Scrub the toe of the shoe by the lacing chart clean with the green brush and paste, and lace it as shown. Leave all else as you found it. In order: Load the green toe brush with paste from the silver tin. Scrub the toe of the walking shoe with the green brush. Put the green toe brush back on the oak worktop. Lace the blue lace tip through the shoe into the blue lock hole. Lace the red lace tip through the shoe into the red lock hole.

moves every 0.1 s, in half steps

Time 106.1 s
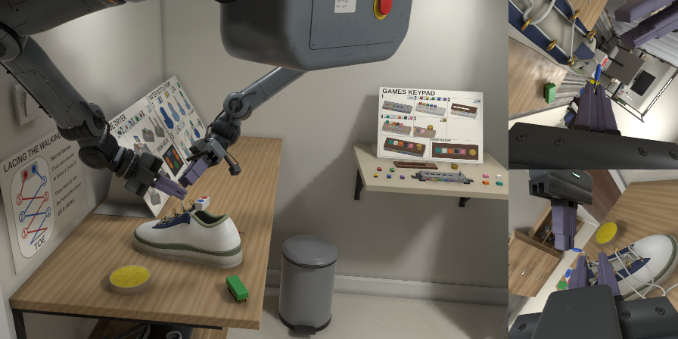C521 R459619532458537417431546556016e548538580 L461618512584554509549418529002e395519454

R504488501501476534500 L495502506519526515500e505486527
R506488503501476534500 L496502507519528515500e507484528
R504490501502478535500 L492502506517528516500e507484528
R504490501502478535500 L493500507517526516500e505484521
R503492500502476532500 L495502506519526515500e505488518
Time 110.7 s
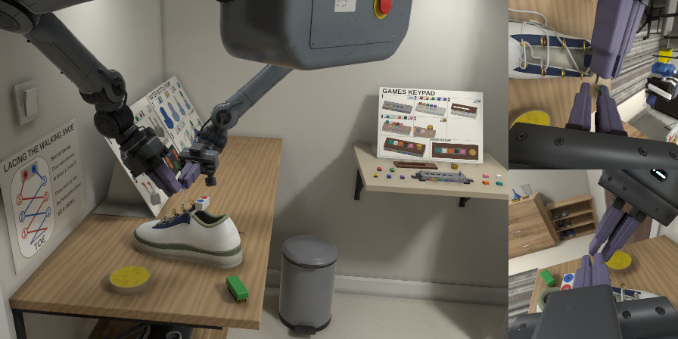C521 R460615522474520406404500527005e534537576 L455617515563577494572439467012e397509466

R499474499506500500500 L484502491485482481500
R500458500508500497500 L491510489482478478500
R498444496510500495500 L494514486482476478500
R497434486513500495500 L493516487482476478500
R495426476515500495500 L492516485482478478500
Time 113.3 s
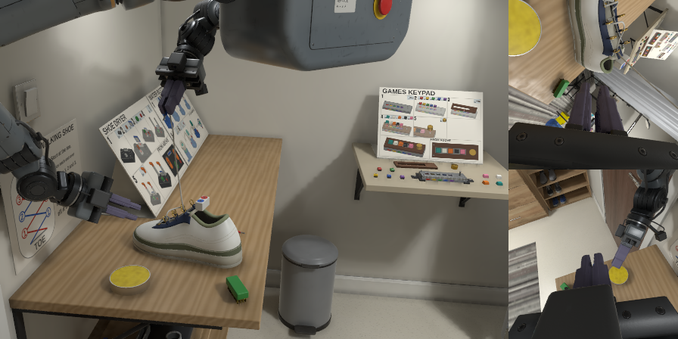C521 R454564499477558422404501528005e535505590 L438618487571554546526420553012e395521404

hold
R504520498507500498500
R507542496515502495500
R510560493521502492500
R513570493527502492500e464500486
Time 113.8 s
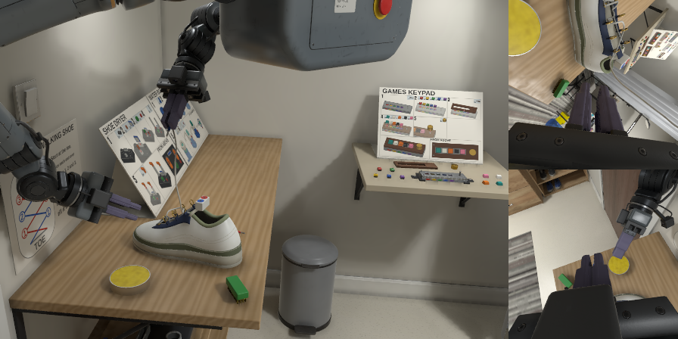C521 R456574498480568429404502529005e532506588 L438618487571554546526420553012e395521404

R515580492529502492500e457498481
R515586492531502491500
R515592492532502489500
R514592491535502489500
R515590492535502489500
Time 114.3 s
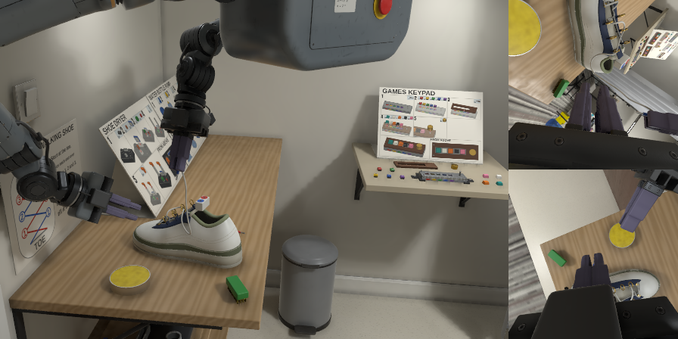C521 R460599496486588454405501531005e518509580 L438618487571554546526420553012e395521405

R517584494532502489500e439518451
R516566504532502489500e442508451
R515546517534502491500e449496458
R512528525534502491500
R512516531532502489500
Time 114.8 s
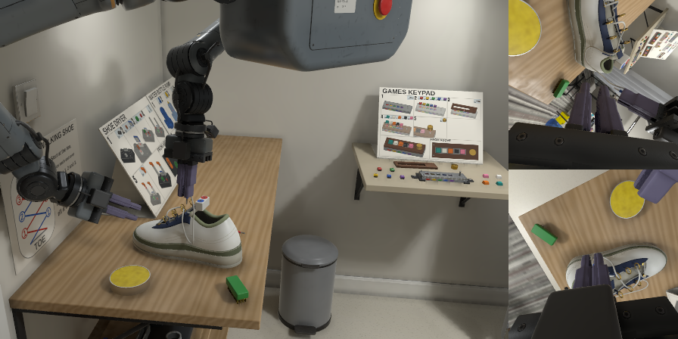C521 R464613499494598483406500533005e503511568 L439618487571554546526420553012e395521404

R511510532532502489500
R514510535529500489500
R515508542517500494500
R518506550507500498500
R517504546
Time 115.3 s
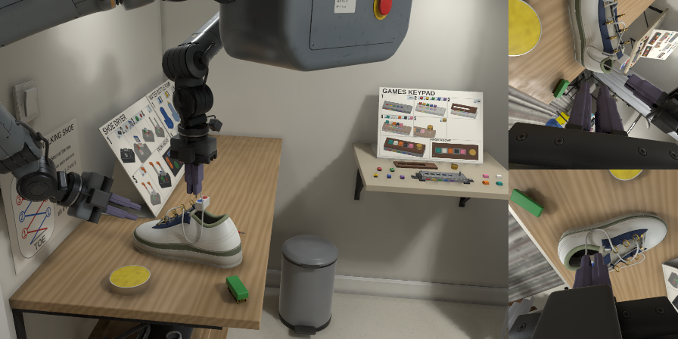C521 R468615510500600500406500534005e499508564 L438618487571554546526420553012e395521404

R512504531
R506502514
hold
R500500500
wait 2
R501504501
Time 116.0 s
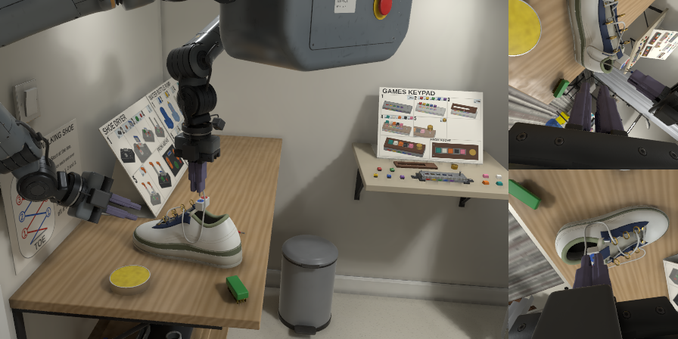C521 R469616514500600500406500534005e502508567 L438618487571554546526420553012e395521404

R504510504499502501500
R504512504
R501512501
R500512500
R500512500
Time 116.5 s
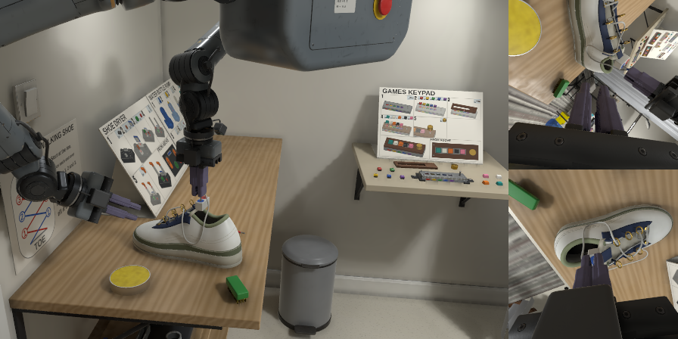C521 R470619514500600500406500534005e503510568 L438618487571554546526420553012e395521404

R500510500
R500510500
R500512500
R500514500
R500514500
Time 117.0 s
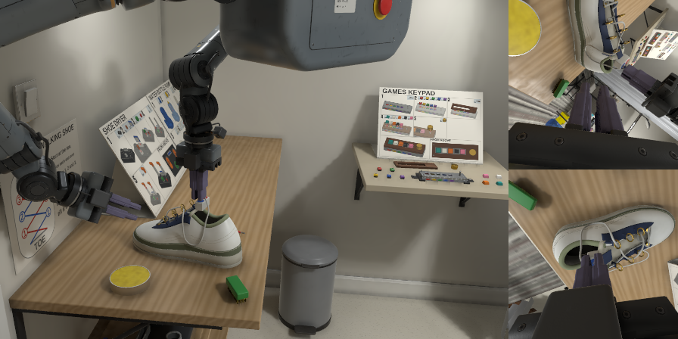C521 R470621515500600500406500534005e503511567 L438618487571554546526420553012e395521404

R500516500
hold
hold
R500504500
R500500500e499492501
R500498500
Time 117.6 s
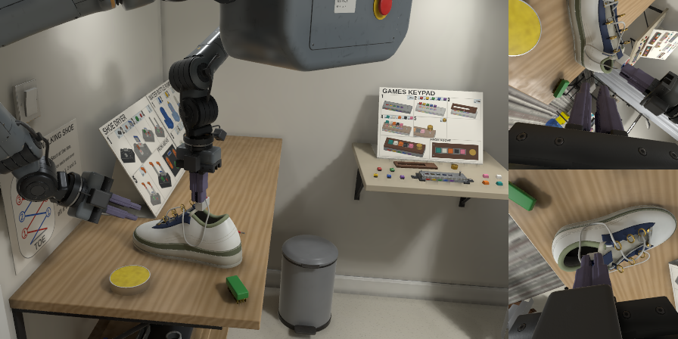C521 R470622515499600500406500534005e503512567 L438618487571554546526420553012e395521404

R500496500
hold
R500496500
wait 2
R500500500
R500502500500500500510
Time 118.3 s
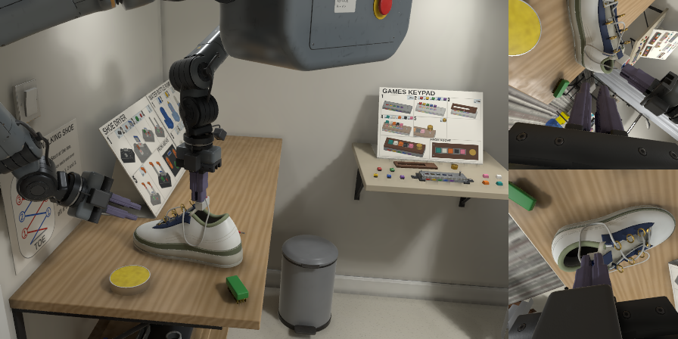C521 R470622514499600500406500534005e502511567 L438618487571554546526420553012e395521404

R500502500500500500508
hold
hold
R500498500
R501482501500510503500
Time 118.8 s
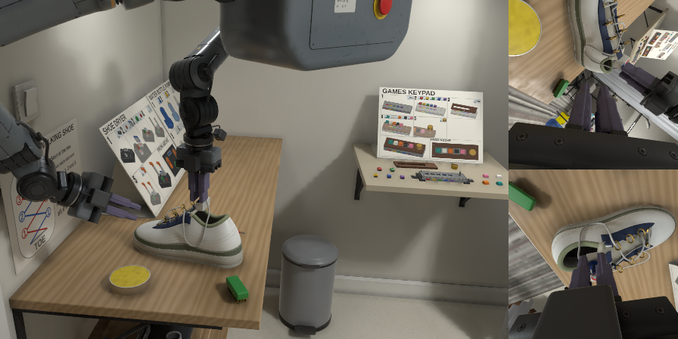C521 R470622514500600500406500534013e502511567 L438618487571554546526420553012e395521404

R503466503500522503500
R506460508497530503500
R508460515497536503500
R514468526499538504500
R518480536497536506507
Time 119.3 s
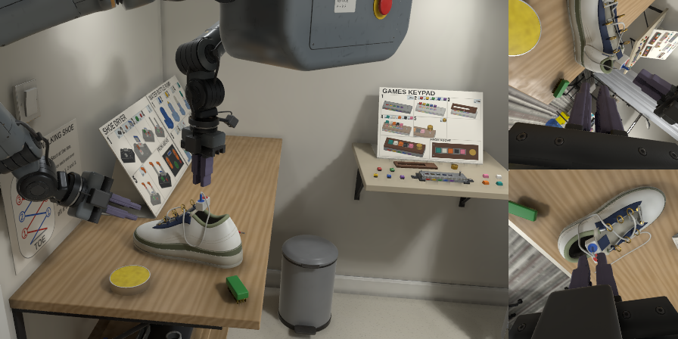C521 R472612518496600499420497560013e509508574 L438618487571554546526420553012e395521404

R524488545496536504500e551492540
R527494550497536503500e552492538
R528498551499538504500e558496538
R530500550497538506500e563500535
R530504550497536506500e563498532
